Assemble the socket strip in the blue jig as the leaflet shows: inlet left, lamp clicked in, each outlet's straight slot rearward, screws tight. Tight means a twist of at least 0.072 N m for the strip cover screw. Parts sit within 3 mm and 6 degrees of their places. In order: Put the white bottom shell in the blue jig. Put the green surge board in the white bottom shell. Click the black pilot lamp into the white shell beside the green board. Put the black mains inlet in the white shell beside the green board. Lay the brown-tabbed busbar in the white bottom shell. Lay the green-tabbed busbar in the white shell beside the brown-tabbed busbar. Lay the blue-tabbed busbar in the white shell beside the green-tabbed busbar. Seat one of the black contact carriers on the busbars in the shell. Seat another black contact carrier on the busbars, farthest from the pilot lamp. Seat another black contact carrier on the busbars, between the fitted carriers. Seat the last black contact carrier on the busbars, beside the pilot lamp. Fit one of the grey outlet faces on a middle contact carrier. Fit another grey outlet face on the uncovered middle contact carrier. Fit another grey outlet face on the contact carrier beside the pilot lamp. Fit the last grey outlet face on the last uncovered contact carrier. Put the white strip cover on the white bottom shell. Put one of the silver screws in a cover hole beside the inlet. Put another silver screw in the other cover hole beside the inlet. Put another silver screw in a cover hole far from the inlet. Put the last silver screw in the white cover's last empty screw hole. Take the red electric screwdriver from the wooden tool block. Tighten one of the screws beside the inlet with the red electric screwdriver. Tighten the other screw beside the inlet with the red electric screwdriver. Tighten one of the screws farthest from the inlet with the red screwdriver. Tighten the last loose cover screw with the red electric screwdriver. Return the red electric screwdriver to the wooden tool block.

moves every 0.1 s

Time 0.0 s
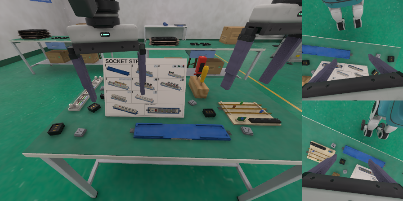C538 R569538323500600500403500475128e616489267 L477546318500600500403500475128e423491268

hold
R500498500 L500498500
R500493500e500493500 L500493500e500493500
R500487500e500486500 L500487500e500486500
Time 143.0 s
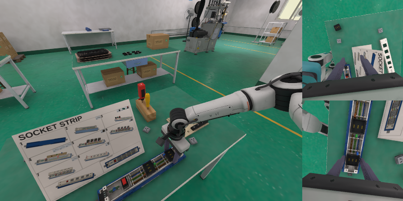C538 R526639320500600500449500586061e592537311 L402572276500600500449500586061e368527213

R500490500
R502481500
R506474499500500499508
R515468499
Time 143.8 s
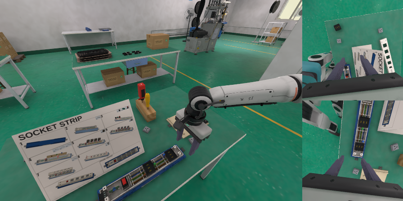C538 R539616319502600500450501586069e608527301 L402572276500600500449500586061e368527213

R536466498499500497500e526489475
R535468498499500497500
R532471498499500497500
R524478500
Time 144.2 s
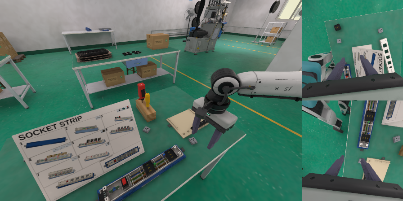C538 R555600318505600499450503586069e619524290 L402572276500600500449500586061e368527213

R516486500500501498500
R508494500
hold
R500500500
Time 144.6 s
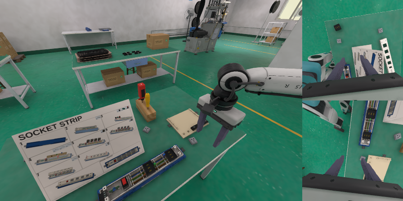C538 R558598318506600499450504587069e622525287 L402572276500600500449500586061e368527213

hold
B500500501
B500500505
B500500512
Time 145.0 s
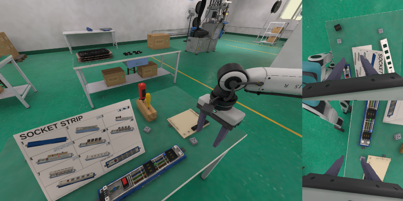C538 R558598318507600499450504587069e622524287 L402572276500600500449500586061e368527214

B500500521
R499497500 L500498500 B500500530
R499497500500499500500 L499498499 B500500538
B500500546
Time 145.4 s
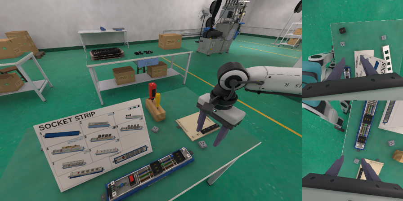C538 R558597318507600499450504586069e623524285 L402571275500600500449500586061e368527215

B500500553
B500500560
B500500565
B500500570
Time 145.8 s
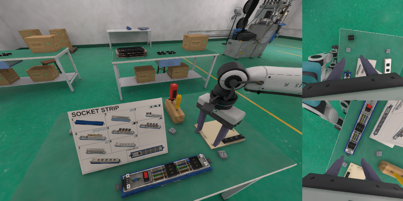C538 R558597318507600499450504586069e623524284 L402571275500600500449500586061e368527216

R499500501 B500500574
L500500499 B500500577
B500500579
B500500581
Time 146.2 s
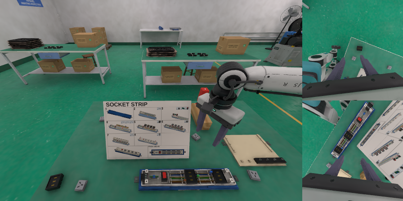C538 R558597319507600499450504586069e624524284 L402571275500600500449500586061e368527217

B500500581
B500500580
B500500578
B500500576
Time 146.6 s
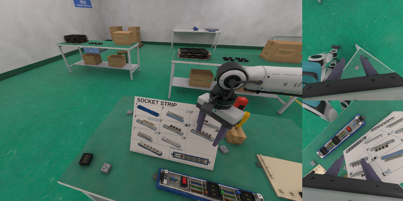C538 R558597319507600499450504586069e623524284 L402571275500600500449500586061e368527217

B500500572
B500500568
B500500562
B500500556
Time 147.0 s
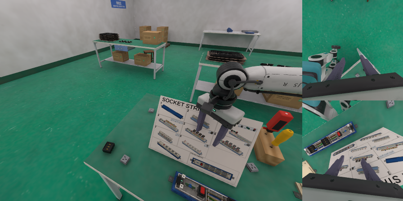C538 R558597319507600499450504586069e623524285 L402571275500600500449500586061e368527215

R501500499 B500500549
L500500501 B500500542
B500500534
B500500526
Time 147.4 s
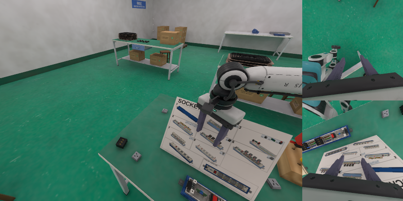C538 R558597318507600499450504586069e622524286 L402571276500600500449500586061e368527214

L501500500 B500500517
R501503500 L501502501 B500500508
hold
hold
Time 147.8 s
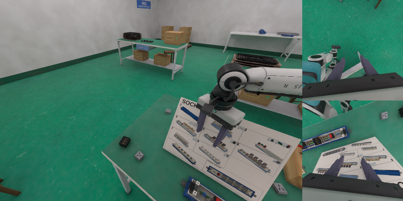C538 R558598318507600499450504586069e622524287 L402572276500600500449500586061e368527213

hold
hold
R503492504
R507484509
